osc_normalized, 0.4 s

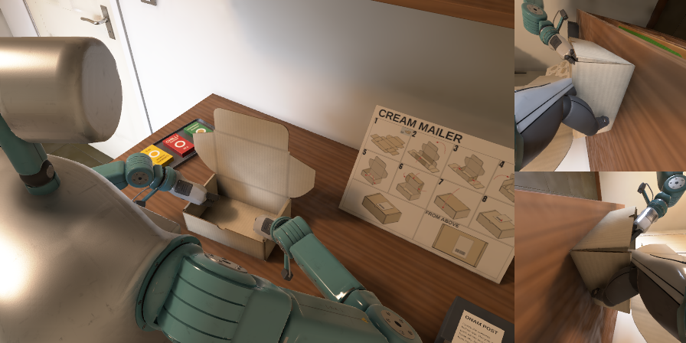R 464 -109 22, 63 -3 -78, 3 100 -2, 4, tips 12 37 123, 19 55 123, 5 56 124. L 468 120 29, 64 2 -77, -4 100 -1, 3, tips 14 -38 122, 22 -56 123, 4 -57 123. Base. Camera -127 -419 847, 63 39 -68, 50 -86 -3

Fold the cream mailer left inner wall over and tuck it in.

[0.000, 0.000, 0.000, 0.000, 0.000, 0.000, 1.00, 0.000, 0.000, 0.000, 0.000, 0.000, 0.000, 0.000, 0.000, 0.000, 0.002, 0.000, -0.025, 0.000, 0.000, 0.000, 1.00, -0.007, 0.087, 0.044, 0.003, -0.058, 0.027, 0.004, -0.028, 0.009, 0.000, 0.000, 0.000]
